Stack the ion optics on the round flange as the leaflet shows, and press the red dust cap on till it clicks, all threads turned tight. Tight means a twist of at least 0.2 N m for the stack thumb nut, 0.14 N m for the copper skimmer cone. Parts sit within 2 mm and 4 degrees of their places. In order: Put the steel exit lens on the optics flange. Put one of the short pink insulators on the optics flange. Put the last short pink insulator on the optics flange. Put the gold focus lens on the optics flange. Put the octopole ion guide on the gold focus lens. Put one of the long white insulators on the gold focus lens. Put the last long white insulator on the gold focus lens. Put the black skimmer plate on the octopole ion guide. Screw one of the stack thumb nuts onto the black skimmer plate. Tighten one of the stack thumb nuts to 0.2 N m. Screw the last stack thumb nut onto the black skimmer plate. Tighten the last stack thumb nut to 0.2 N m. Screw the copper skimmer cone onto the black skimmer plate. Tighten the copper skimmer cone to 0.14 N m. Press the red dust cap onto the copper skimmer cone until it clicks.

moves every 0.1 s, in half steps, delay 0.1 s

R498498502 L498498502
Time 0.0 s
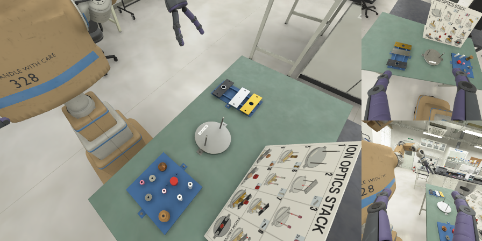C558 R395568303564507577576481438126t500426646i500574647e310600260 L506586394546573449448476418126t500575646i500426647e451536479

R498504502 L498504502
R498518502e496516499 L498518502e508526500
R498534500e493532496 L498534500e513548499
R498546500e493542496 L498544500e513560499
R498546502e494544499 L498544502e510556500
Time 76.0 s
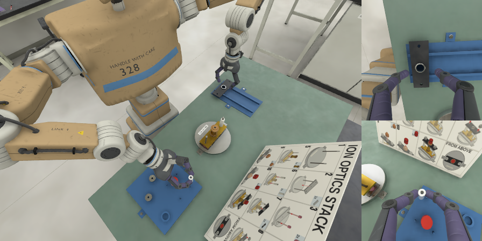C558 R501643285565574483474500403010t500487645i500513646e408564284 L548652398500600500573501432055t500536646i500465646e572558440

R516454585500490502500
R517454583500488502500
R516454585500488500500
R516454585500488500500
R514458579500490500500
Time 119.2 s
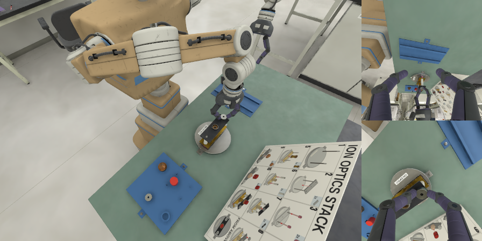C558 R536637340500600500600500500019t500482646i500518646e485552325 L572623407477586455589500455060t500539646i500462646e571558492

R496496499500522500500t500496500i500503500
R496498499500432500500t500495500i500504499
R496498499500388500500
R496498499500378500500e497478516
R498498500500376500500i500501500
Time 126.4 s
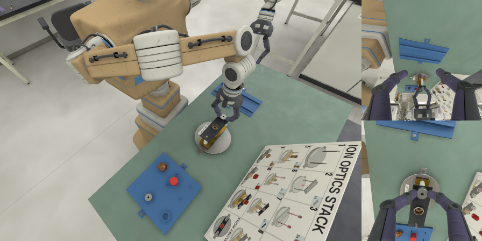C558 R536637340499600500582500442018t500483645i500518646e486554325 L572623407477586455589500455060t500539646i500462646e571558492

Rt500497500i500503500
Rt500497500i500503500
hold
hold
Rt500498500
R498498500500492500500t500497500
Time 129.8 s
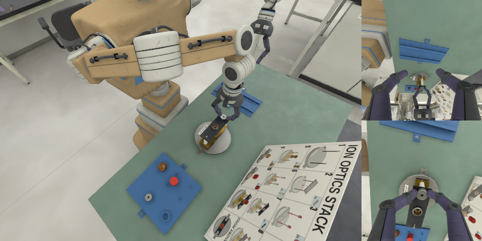C558 R537637341500600500584500446019t500483645i500518646e485554324 L572623407477586455589500455060t500539646i500462646e571558492

Rt500496500i500504500
hold
Rt500498500
Rt500498501i500502500
R498496502t500497501
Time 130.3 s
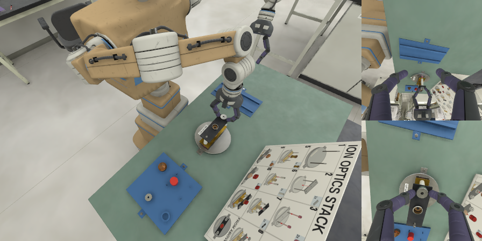C558 R536637340500600500584500446028t500478645i500523647e485554324 L572623407477586455589500455060t500539646i500462646e571558492

R496486499
R491474494500494500500t500497500i500502500
R473470476500476500500e477472483
R454472457500454500500e459466461
R440482444502440500500e452472449
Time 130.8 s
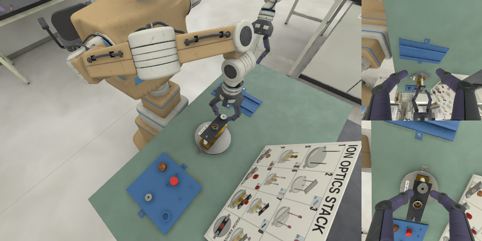C558 R534633338500600499588500453034t500474646i500525647e483550322 L572623407477586455589500455060t500539646i500462646e571558492

R436490437502430500500e444476445
R438496437500428502500
R439498442500428502500
R439502442500426502500
R437506441500426500500
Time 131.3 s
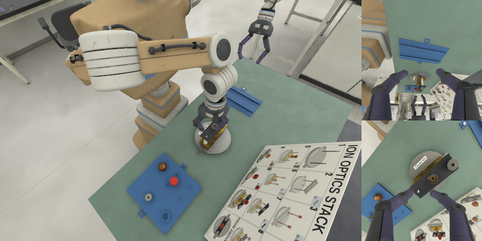C558 R519631322500600500599500512035t500474646i500526647e468544308 L572623407477586455589500455060t500539646i500462646e571558492

R435512439500426500500
R432516438500428502500
R429520433500428502500
R426522435500430502500e438522458
R425526432500434500500e434536455
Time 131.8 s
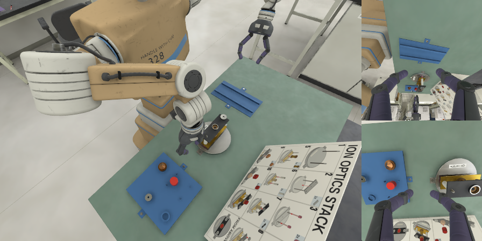C558 R502635305500600500570500572035t500474646i500526647e451544297 L572623407477586455589500455060t500539646i500462646e571558492

R425530432498438500500e434534463
R421532430498440502500e435532470
R425530432498448502500e436536474
R423532432500456502500e436542476
R424534434500466502500e440538483
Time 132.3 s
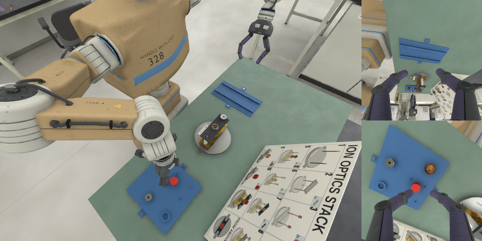C558 R482643287500600500521500598035t500474646i500526647e431553287 L571623407477586455589500455060t500539646i500462646e571558492

R431530440498478500500e447530491
R438526446498488500500e453536492
R453518461498494502500e469532493
R471510475498496502500e484518497
R488502491e498504500
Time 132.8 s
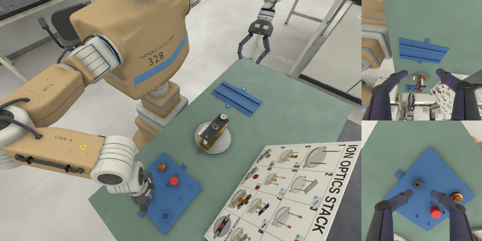C558 R465652272500600501502499600035t500474646i500526647e416563284 L571623406477586455589500455060t500539646i500462646e571558492

Re502496500
hold
hold
hold
hold
R502496502
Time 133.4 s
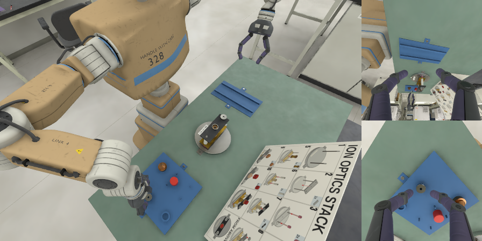C558 R463652270500600500501500600035t500474646i500526647e415563284 L571623406477587455589500455060t500539646i500462646e571558492

R503496503
hold
hold
hold
R498504500
R496514499
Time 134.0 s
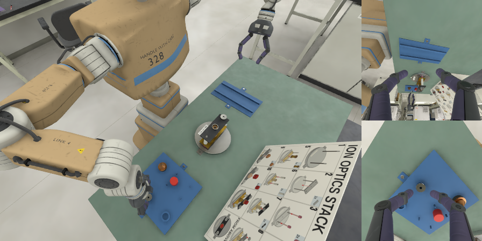C558 R464652270500600500501500600035t500474646i500526647e416563284 L571623406477587455589500455060t500539646i500462646e571558492

R496522499
R496524499t500506500i500494500
R498520500t500501500i500498500e505520495
R498514502t500505499i500491498e501518496
R498508502t500505500i500495500e503514497
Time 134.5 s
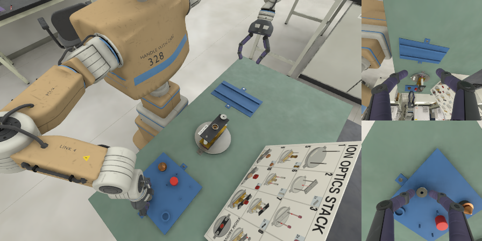C558 R464658270500600500501500600029t500477646i500522647e417566283 L571623406477587455589500455060t500539646i500462646e571558492

R500500502t500504500e502504498
Rt500499501i500501501
Rt500503498i500493497
R500496502t500509496i500486494
R500486502500498500500t500512495i500482492
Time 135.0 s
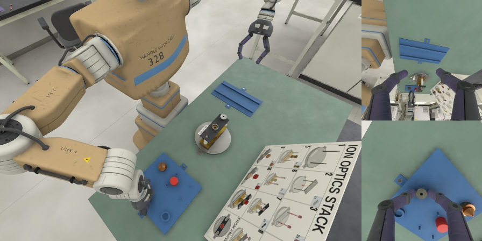C558 R464659270500600500501500600021t500480645i500518646e416568283 L571623407477587455589500455060t500539646i500462646e571558492

R503474507500490500500i500484494
R515468517500464500500t500511496i500484494
R530468531500436500500
R541472539500416500500
R544474544500408500500e544470505
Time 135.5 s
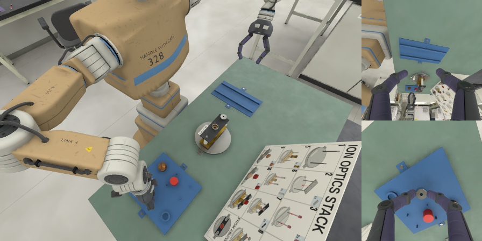C558 R468653274500600500469500595019t500481645i500517645e418565283 L571623406477587455589500455060t500539646i500462646e571558492

R545476547502404500500e547466508
R543476546502404500500
R545476547500402500500
R546476545500402500500
R544478544502404500500
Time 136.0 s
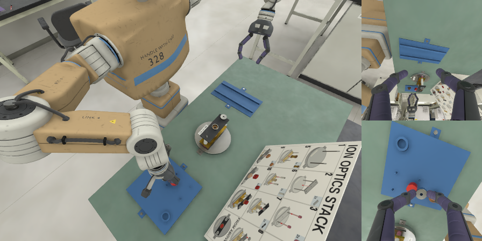C558 R481647286500600499406500535019t500481645i500517645e430557285 L571623407477587455589500455060t500539646i500462646e571558492

R544478544502404500500
R545476547500404498500e549472521
R545476547500402498500e550470525
R544478544502404500500e549472527
R542478542502404500500
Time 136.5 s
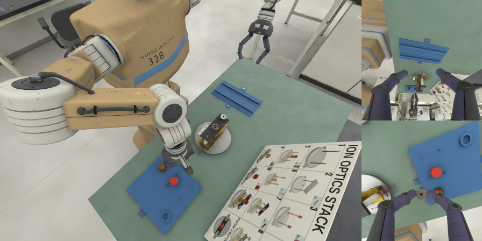C558 R493642298500600500415499448019t500481645i500517645e442550290 L571623407477587455589500455060t500539646i500462646e571558492

R542478542500404498500e544492522
R544476544500404498500e544494522
R544478544500404500500
R545476547500406500500
R547476547502416500500
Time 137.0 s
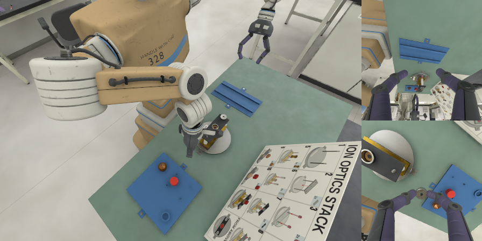C558 R505637309500600499487499401019t500481645i500517645e454546297 L572623407477587455589500455060t500539646i500462646e571558492

R545476547502432498500
R537480539500456498500
R523486525500480498500
R508492510
R500496502
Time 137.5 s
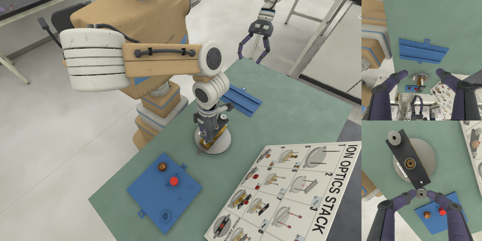C558 R515632319500600500530500405019t500481645i500517645e464542306 L572623407477586455589500455060t500539646i500462646e571558492

R498498500500500500500
hold
hold
hold
hold
R494498499
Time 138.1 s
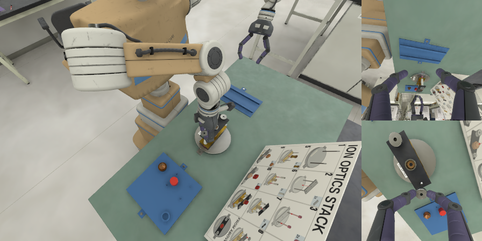C558 R515632319500600500530500405019t500481645i500517645e464542307 L572623407477586455589500455060t500539646i500462646e571558492

R492498498
hold
R496498499
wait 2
R500498500500496500500
R502498500500490500500
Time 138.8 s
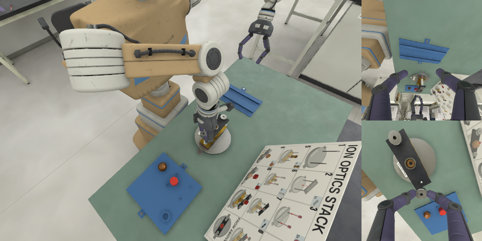C558 R515632319500600500530500405019t500481645i500517645e464542306 L572623407477586455589500455060t500539646i500462646e571558492

R505500503500484500500
R507502504502478498500
R509502504502476498500
R509502504500478500500
R505506503500484500500
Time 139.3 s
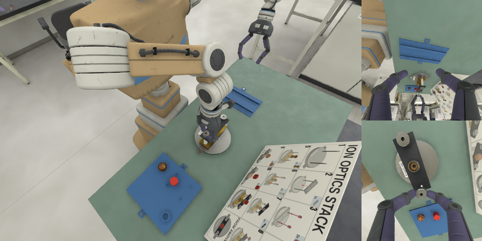C558 R517633319500600501546501411019t500481645i500517645e466542308 L572623407477586455589500455060t500539646i500462646e571558492

R502508502500490498500
R500510500
R498510500
R496508499
R496506501
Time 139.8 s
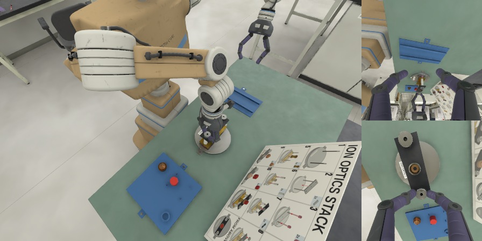C558 R519636320500600501552501414019t500481645i500517645e467544308 L572623407477586455589500455060t500539646i500462646e571558492

hold
hold
hold
R498498500500550500500
R496498499500600500500
R496498499500620500500
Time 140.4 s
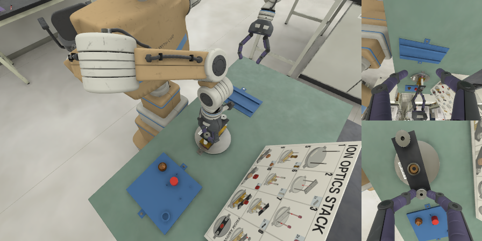C558 R518637320501600501540501408019t500481645i500517645e468545307 L572623407477586455589500455060t500539646i500462646e571558492

R496500499500622500500
R496498499500622498500e502516492
R496498499500624498500
R494498499500622500500e504506499
R494498499500620500500
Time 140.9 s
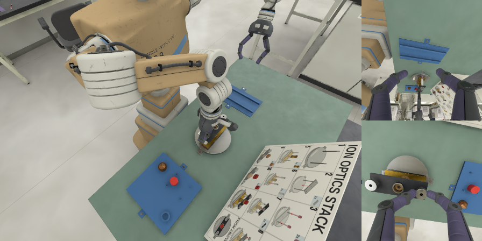C558 R518637320502600500434501425019t500481645i500517645e467550304 L572623407477586455589500455060t500539646i500462646e571558492

R496498501500620500500e505498505
R496498501500622500500
R496498501500622500500e507498508 L496496499
R496498501500620500500e507498508
R496498501500624500500e507496508
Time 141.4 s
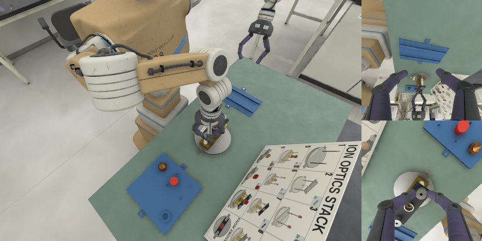C558 R518637320501600499403501525019t500481645i500517645e468550304 L572623407477586455589500455060t500539646i500462646e571558492

R496498501500624500500
R496498501500622500500e505500505
R496498501500624500500
R496498501500620500500e509500508
R498498502500620500500
